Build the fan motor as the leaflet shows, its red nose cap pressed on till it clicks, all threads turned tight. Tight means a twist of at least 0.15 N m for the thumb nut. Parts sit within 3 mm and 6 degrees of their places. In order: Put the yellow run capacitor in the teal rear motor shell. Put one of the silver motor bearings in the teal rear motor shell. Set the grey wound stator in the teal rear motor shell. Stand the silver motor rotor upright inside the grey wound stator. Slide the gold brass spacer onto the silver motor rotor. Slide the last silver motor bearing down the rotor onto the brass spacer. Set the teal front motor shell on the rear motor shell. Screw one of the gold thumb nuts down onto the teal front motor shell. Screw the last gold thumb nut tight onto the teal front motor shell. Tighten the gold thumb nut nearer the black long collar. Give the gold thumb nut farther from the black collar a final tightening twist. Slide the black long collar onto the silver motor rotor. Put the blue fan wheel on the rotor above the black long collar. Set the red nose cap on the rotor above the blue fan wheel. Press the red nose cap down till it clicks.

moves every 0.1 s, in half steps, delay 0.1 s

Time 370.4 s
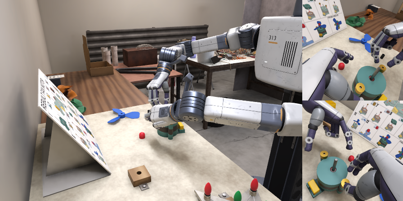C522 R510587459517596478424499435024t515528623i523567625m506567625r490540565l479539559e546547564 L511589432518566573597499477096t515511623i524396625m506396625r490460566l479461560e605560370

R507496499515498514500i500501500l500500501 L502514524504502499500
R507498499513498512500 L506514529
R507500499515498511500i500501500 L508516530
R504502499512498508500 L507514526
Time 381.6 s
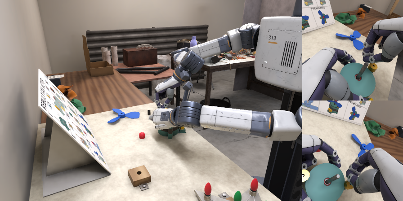C522 R511589459499600500403499523000t521552619i523558626m507551623r490543556l478542551e539553536 L514597446522561576596499473077t515502624i525410626m505411625r490457556l478458551e604567376

R500496500500466500500t494476505i501508499m500521505r500498505l501498507
R500498500500464500500t494476505i500510500m500519505r500498507l500498505
R502498499500464500500l500499503
R500498500500466500500r500500504l500500502e503484531
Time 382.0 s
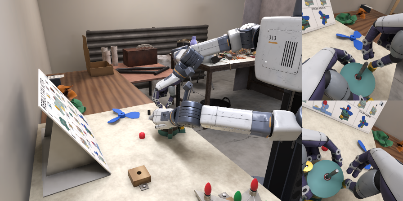C522 R512588459499600500400499500017t516532624i524564625m506565624r490540562l478540556e539551542 L514597446521561576597500474077t515502624i525409625m505410625r490457556l478458551e604567376

R501500502499466498500
R501498502499466498500
R501500502500466500500l501500501
R500498500500466500500
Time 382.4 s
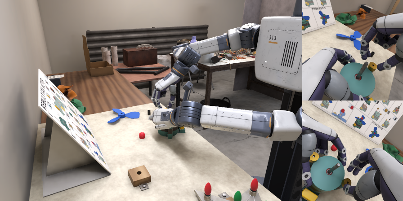C522 R512587459500600500403500475028t515526624i524568625m506568625r490540566l478540558e540549549 L514597446521561576597500474077t515502624i525409625m505410625r490457556l478458551e605567376

R502500499500466497500
R500498500499466498500
R501498502500466500500
R501500502500468500500
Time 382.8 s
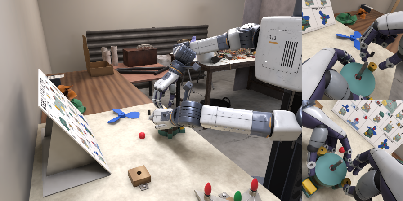C522 R513587459501600500413501451028t515525624i524568625m506568625r490540566l479539559e542547554 L514597446521561576597500474077t515502624i525409625m505410625r490457556l478458551e605567376

R500500500500480500500 Li498510500m501508500
hold
hold
R500500500499500498500 Lt501480501i499508501m500506500
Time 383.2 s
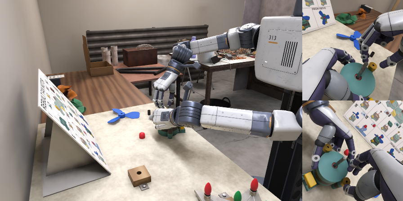C522 R513587459500600500421501438028t515525624i524568625m506568625r490540566l479539559e543547557 L514597446521561576597500474077t515502624i524409625m506410625r490457556l478458551e605567376

Lt500492501i500503500m500502500
R500500500500500500500 Lt500501500i500499500m500499500
Lt500503500i500497500m500497500
Lt500504500i500495500m500495500
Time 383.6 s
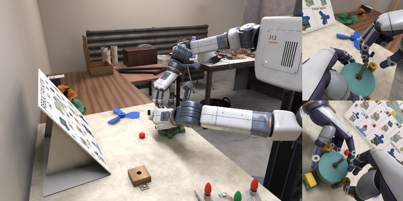C522 R513587459501600500421501438028t515525624i524568625m506568625r490540566l479539559e543547557 L514597446521561576597500474079t515503624i524408625m506409625r490457556l478458551e605567376

Lt500505500i500492500m500491500r500502503l500500502
Lt500503500r500502506l501502505
Lt500499500r500502506l500501503
Lm501499500r500500502l501502505
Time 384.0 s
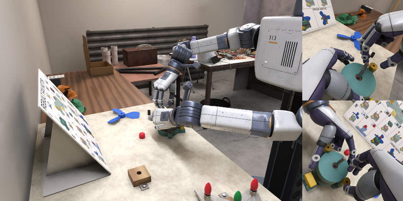C522 R513587459501600500421501438028t515525624i524568625m506568625r490540566l479539559e543547557 L513596446520561576597500474094t515509624i524400625m506401626r490459559l478459553e604566375

L501500504r500500502
L502500506t500495500i499505500m500504500r500500504l501501504
L504500505t500494500
Lt500499500i500504500m500505500
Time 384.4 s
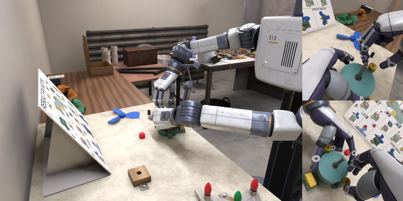C522 R513587459501600500421501438028t515525624i524568625m506568625r490540566l479539559e543547557 L514596446520561576597500474090t515506624i524401626m506401625r490460563l479461558e604566376

Li500504500m500505500
Li500504500m500505500
Li500504500m500505500
Li500504500m500505500
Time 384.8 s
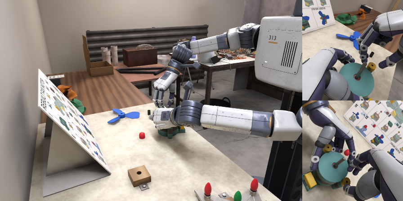C522 R513587459501600500421501438028t515525624i524568625m506568625r490540566l479539559e543547557 L514596446521561576597500474082t515505624i523407626m506408625r490460566l479461560e605567375

Lt500495501i500501500m500501500
R500500500 Lt500486502i500505501m500505500r500500498l500500498
Lt501477502i500509501m500510499r500500497
L500500500t501475501i499512501m500512499l501500497
Lr500500497
Li499511500r500500497l501499497
hold
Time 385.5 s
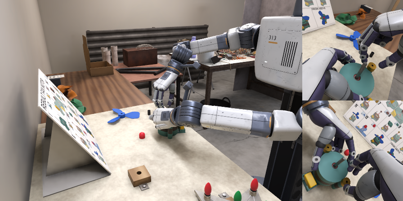C522 R513587459501600500421501438028t515525624i524568625m506568625r490540566l479539559e543547557 L514596446521561576597500474078t515502625i523409626m506410625r490459563l479461556e605567375

Lr500500497l500500498
Ll500500498
R508506503497502505500
R514512507491504511500 Lr500500497l500500498
R514520507492502509500
R507524505
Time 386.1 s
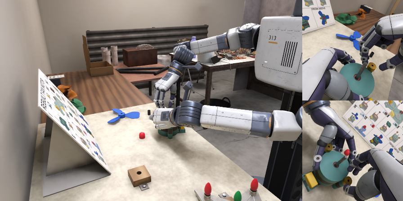C522 R514588460497600497421496439028t515525624i524568625m506568625r490540566l479539559e544548559 L514596446521561576597500474078t515503625i524410626m506410625r490458560l479460553e605567376

R503516500 Lr500499497l500499499
hold
R500500500
Rt500505500i500496500m500495500
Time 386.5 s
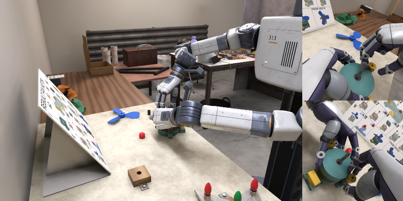C522 R515592460495600496421494440028t515525624i524568625m506568625r490540566l479539559e545550560 L514596446521561576597500474078t515503625i523410626m506410625r490457557l479459551e605567376

Ri500495500 Lt500476501r500500499l500499499
Rt500505500i500495500m500498500
Rt500505500i500495500m500500499
Rt500505500i500495500
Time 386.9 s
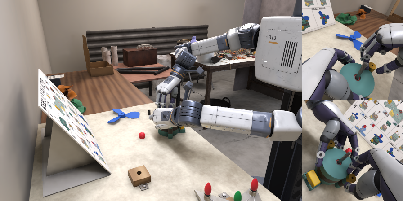C522 R515592460495600496421494440019t515531625i524563625m506566626r490540566l479539559e545550560 L514596446520561576597500474078t515503625i523410626m506410625r490457557l478458551e605567375

Rt500505500i500495500
Rt500505500i500500499
R500500500t501509497i499495498m500495498r500500499
Rt502520492i498489496m500489496r500500497l500500498
Rt503529486i497483494m499484494
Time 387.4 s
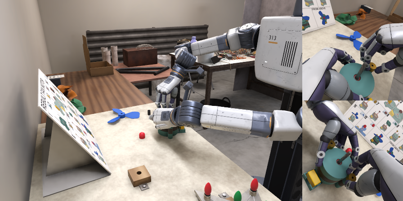C522 R515592460495600496421494440013t515535625i524560625m506566625r490540566l479540559e545550560 L514596446520561576597500474078t515503625i523410626m506410625r490457556l478458550e605567375

Ri497485494m499485494r500500497l501500497
Ri497487495m499484494r500500497
Rm500484493r500500497l501501498
Ri498489496r500500497l500500498
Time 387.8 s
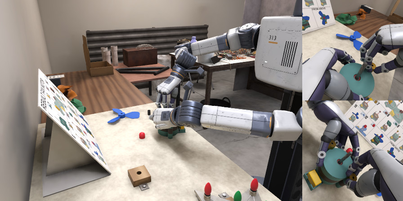C522 R515592460495600496421494439008t516538624i523556624m505566625r490540562l479540555e545550560 L514596446520561576597500474078t515503625i523410626m506410625r490457556l478458550e605567375

hold
Ri498490496m500483493r500501497l500500498
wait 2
Rt501515494i498495498m500490497
Rt500501500i500499500m500499500r500499501l500500501
Rt500498500i500502500m500502500
Rt500497500i500504500m500504500
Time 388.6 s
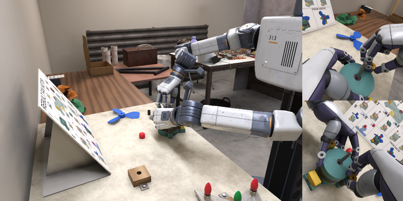C522 R515592460495600496421494439010t515536624i524556625m506566625r490541558l479540553e545550560 L514596446520561576597500475078t515503625i523410626m506410625r490457556l478458550e605567375

Rt500492500i500509500m500507500r500500502l500500501
Rt500490500i500511500r500501503l500499503
Rt500493500i499510500m501500500r500500504l500499504
Ri499504501m500495500r500500504l501499504
